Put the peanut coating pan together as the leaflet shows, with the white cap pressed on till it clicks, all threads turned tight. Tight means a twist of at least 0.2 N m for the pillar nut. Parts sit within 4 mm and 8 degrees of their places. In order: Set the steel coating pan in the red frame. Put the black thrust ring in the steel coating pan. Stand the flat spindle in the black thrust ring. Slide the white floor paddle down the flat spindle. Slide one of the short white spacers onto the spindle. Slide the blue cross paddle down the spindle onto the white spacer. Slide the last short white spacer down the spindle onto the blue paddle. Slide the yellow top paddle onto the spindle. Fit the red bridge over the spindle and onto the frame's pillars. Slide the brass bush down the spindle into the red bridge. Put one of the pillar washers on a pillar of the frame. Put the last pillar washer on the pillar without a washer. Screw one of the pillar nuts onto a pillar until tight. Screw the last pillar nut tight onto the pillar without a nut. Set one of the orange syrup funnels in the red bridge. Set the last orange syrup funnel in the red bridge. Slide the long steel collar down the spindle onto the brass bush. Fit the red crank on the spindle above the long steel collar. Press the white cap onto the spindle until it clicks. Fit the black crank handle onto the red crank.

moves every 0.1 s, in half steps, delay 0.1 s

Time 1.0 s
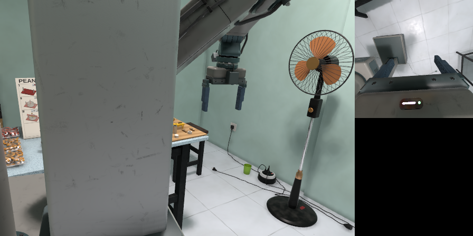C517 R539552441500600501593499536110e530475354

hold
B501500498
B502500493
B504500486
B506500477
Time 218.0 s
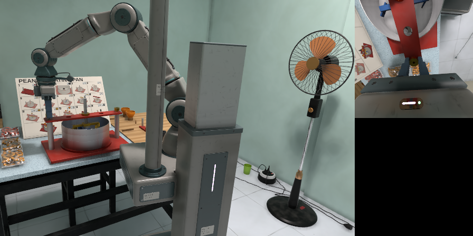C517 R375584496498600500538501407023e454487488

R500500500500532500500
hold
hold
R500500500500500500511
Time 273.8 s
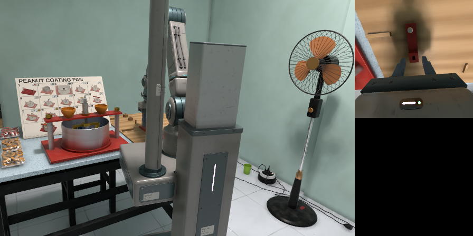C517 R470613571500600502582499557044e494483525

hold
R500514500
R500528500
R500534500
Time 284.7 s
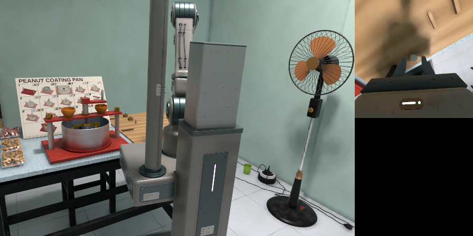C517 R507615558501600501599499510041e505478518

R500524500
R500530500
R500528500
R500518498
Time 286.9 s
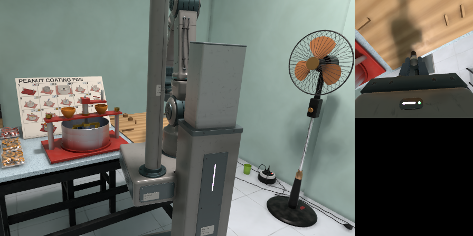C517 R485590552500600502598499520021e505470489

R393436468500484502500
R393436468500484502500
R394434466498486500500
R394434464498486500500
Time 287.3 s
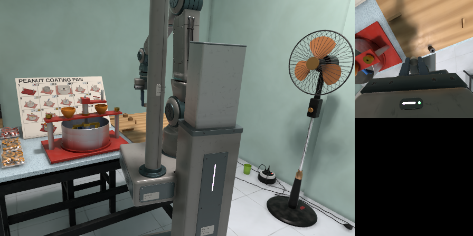C517 R462575544500600502595499531021e505469483

R396434461498484502500
R399434459498484502500
R401434456500484500500
R401434455500484500500
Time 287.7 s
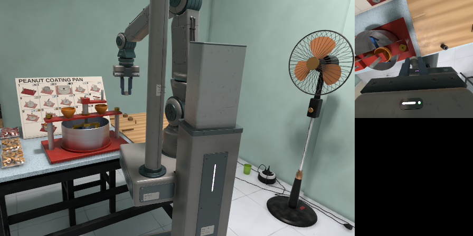C517 R440561535499600501591500542021e502469483

R400432453500486500500
R402434452498486500500
R400444451498484500500
R404466452500484500500
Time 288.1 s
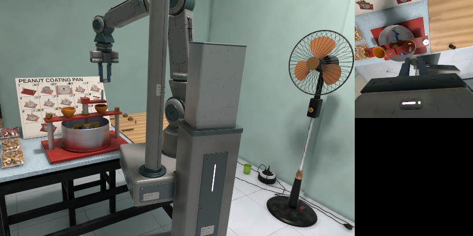C517 R419547525500600501586500551021e495471487

R424514463500488502500
R451558476500492502500
R478564490
R493548497
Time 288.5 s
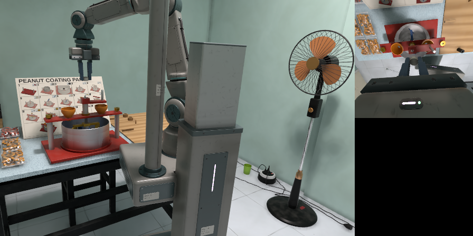C517 R404553517500600501581500558021e486473492

R500524500
hold
hold
R502500500
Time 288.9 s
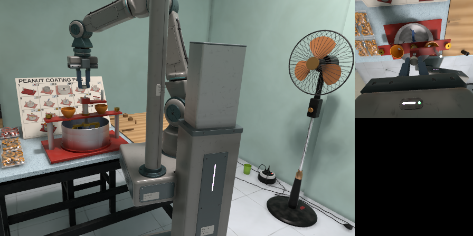C517 R404556517499600501581500558021e486473493

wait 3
R500510502
R502520502
R502524502
R504524501
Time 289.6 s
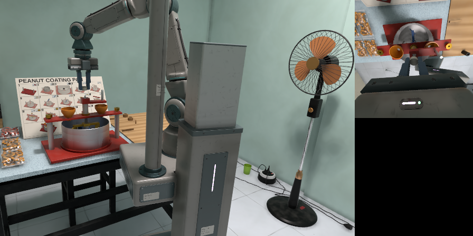C517 R404559517499600501581500558021e485474493

R502520502
R500516500
R500514500
R500514500
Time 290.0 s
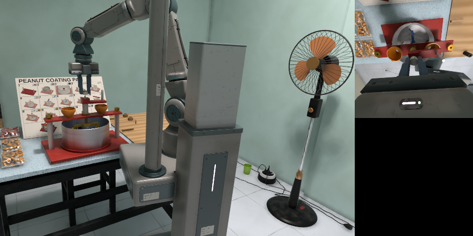C517 R404563517499600501581500558021e484474494

R500514500
R500512500
R500508500
hold
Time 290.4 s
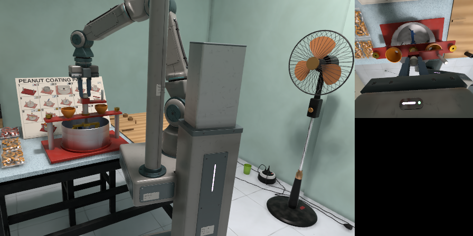C517 R404566518499600501581500558021e483474495

hold
R500504500
R500508500
R502512500
R502514500
hold
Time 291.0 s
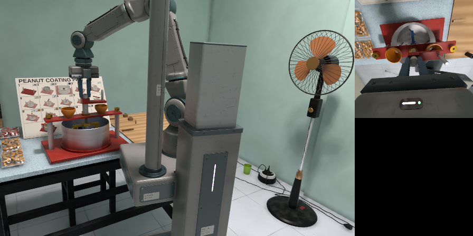C517 R404566517499600501581500558021e483474495

hold
R502508500
R502502500
R502496500
R500492502
hold
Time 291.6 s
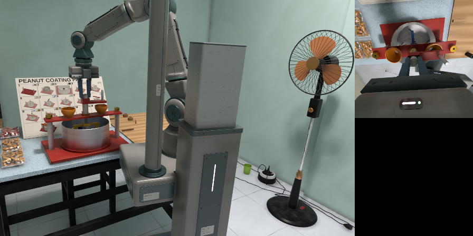C517 R404566517499600501581500558021e483474495

R500494500
hold
R502496500
hold
hold
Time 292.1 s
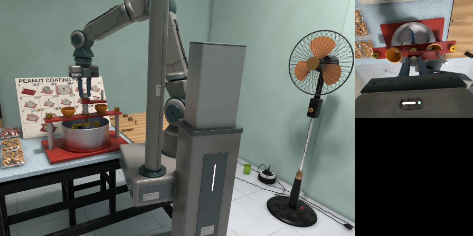C517 R404565517499600501581500558021e484474494

R500502500
R500506500
hold
hold
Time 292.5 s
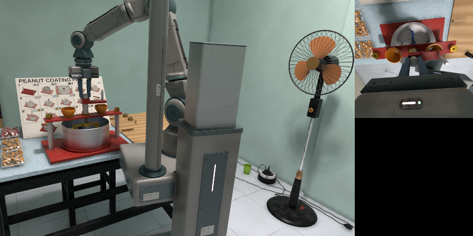C517 R404566517499600501581500558021e483474495

R502500500500500500514
hold
hold
hold
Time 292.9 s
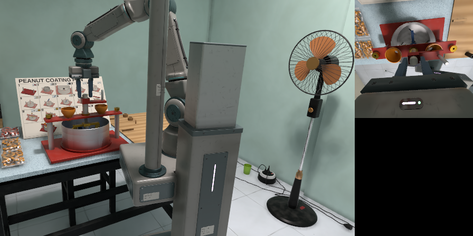C517 R404566517499600501581500558035e483474495

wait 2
R500482500
R500462500
R500432500
R504414501
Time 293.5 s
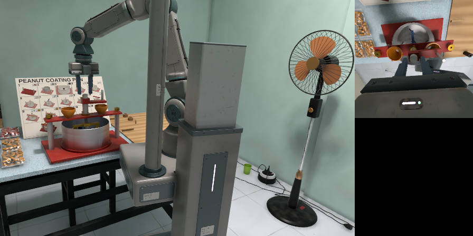C517 R405558517499600501581500558035e486473493

R528414509498500498500
R556434519495500497503
R584484528495500495500
R601534533493500495500
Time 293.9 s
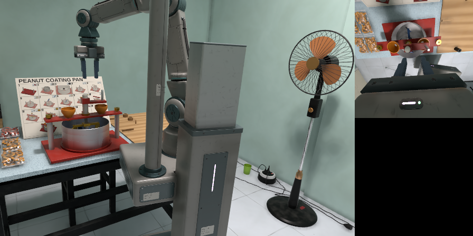C517 R418547522501600498581500558038e494471488

R608558536493500495500
R610560536493500495500
R607558534493500493500
R608558536493500493503
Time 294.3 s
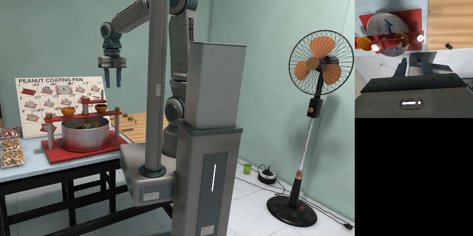C517 R439558529505600494581500558038e502469484

R608558536493500493500
R608558536493500495500
R608558536493500495500
R608558536493500493500
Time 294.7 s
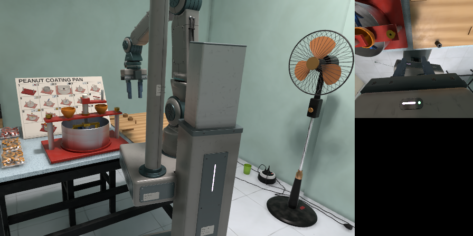C517 R462571537508599488581500558041e504469484

R607560534493500493500
R601564533493500495503
R588576529495500495500
R571586524497500494500
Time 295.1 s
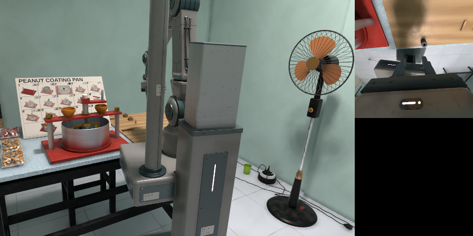C517 R485588545513598483581500558044e503471494

R547592516497500496500
R528588509
R511570504
R504548501
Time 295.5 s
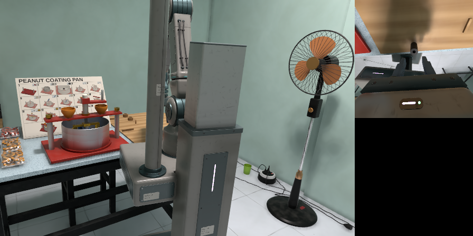C517 R491605547514597481581500558044e498475509

R500524502
hold
hold
hold
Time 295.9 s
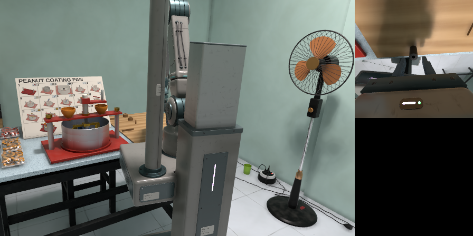C517 R491607547514597482581499558044e497476512

R500508500
R500518498
R500528498
R498530500
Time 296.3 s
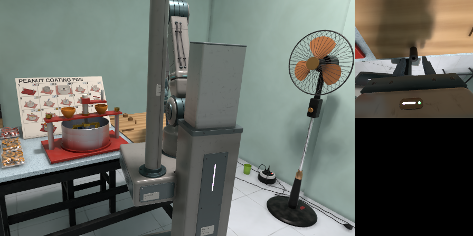C517 R490611547514597482581499558044e496478515

R500526500
R500520500e500510522
R500512500
hold
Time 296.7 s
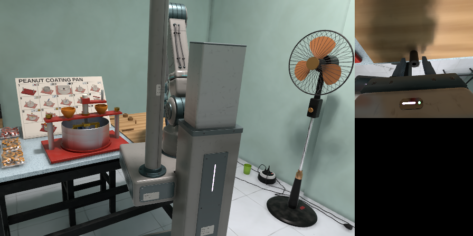C517 R490615547514597482581499558044e495480520

R500500500
R502500500500500500460
R502500500500500500460
R500500500500500500470
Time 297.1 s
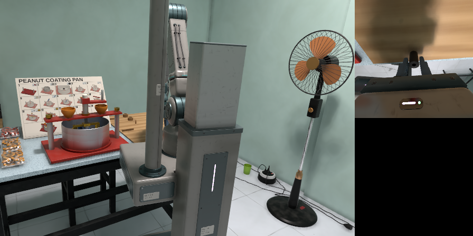C517 R490615547514597482581499558025e495480520

hold
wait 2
R498484498
R491464497
R472444493
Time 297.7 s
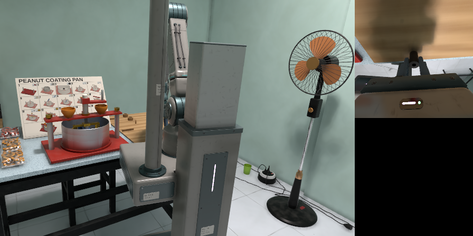C517 R490612547514597482581499558025e496478516

R449430489
R430420484
R419414480
R415410478
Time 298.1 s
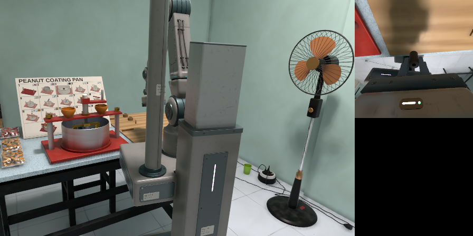C517 R474592543514597482581499558025e497473502

R415410478
R415412478
R413412479
R413410481
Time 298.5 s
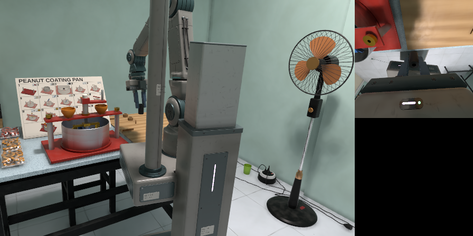C517 R458575538514597482581499558025e498471493

R415410480
R415412480
R413412481
R413412481
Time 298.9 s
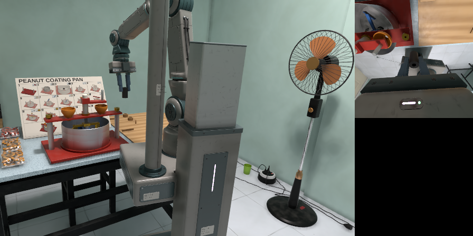C517 R439556533513597482581500558025e496471492

R415412480
R420422482
R428440482
R452480490
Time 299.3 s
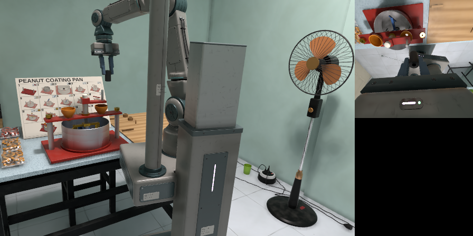C517 R421538528513597482581500558025e490472495

R477516496
R492520501
R498508500
hold
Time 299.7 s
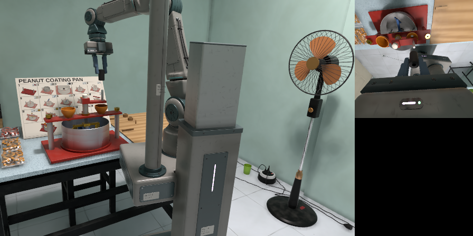C517 R420541528513597481581500558025e488473496

hold
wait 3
R502516502
R502532502
R504540501
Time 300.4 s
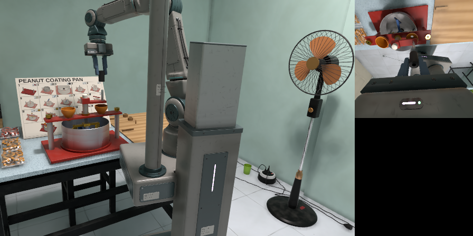C517 R420545528513597481581500558025e488473497

R504538501
R502526502
R500516500
R500510500
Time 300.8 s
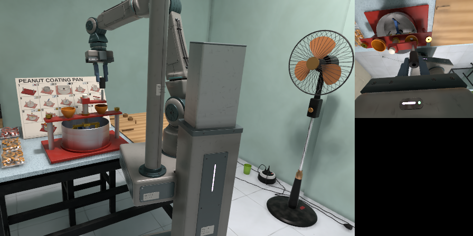C517 R420551529513597481581500558025e487474498

R500510500
R500510500
R500510500
hold
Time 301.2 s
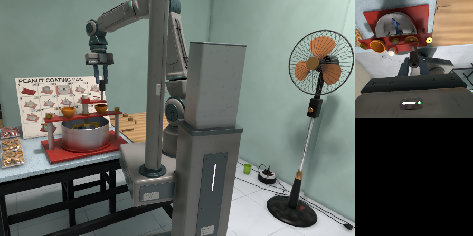C517 R420553529513597481581500558025e487474498

hold
hold
R500512500
R500526500
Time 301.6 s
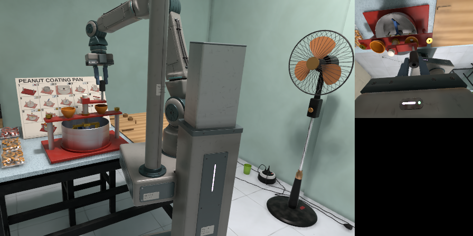C517 R420554529513597482581500558025e487474498

R500538500
R498544500
R498538500
R500526500
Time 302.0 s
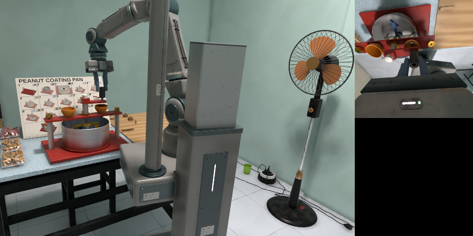C517 R420563529513597481581500558025e484475500

R500512500
hold
R500502500
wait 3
R500502500502500498514
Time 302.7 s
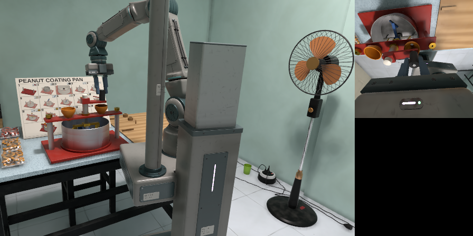C517 R420564529513597481581501558025e484475501

hold
R500500500500500500500
hold
hold
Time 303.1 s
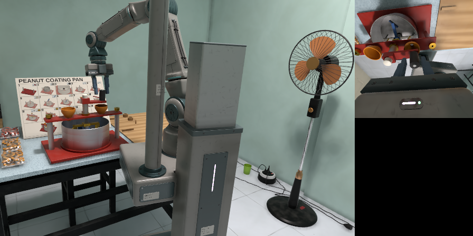C517 R420564529513597481581500558039e484475501

hold
R500484500
R500462500
R502436498
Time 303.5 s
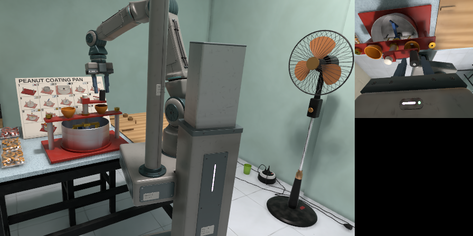C517 R420559529513597481581500558039e485475500

R506416497500500500514
R527414489
R553424480500500500526
R575442475
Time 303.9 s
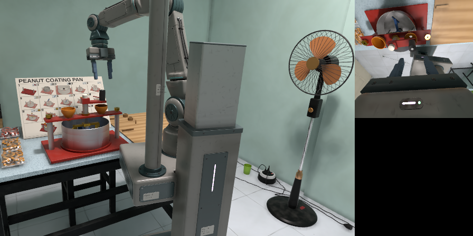C517 R425543526513597482581500558072e492472493

R580460472500500498508
R565476476
R546484484
R523494494
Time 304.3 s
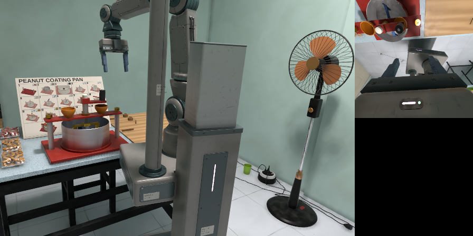C517 R439537522513597482581500558080e503469482

hold
R500500500
hold
hold
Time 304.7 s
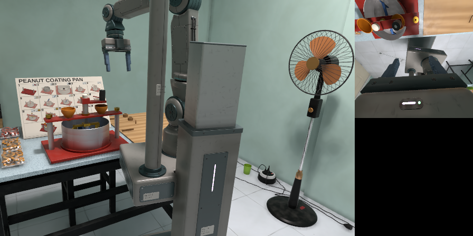C517 R440537521513597482581500558080e503469481

hold
hold
hold
hold
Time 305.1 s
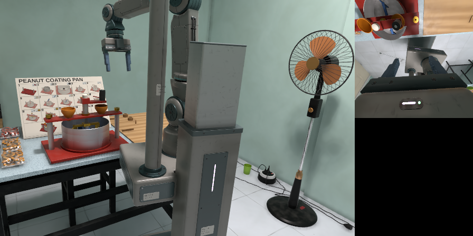C517 R440537521513597482581500558080e503469481

hold
hold
hold
hold
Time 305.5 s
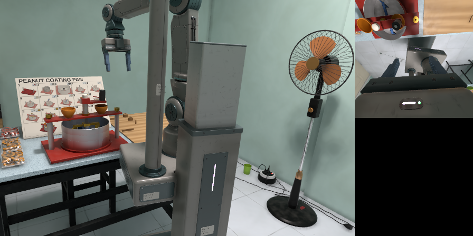C517 R440537521513597482581500558080e503469481

done
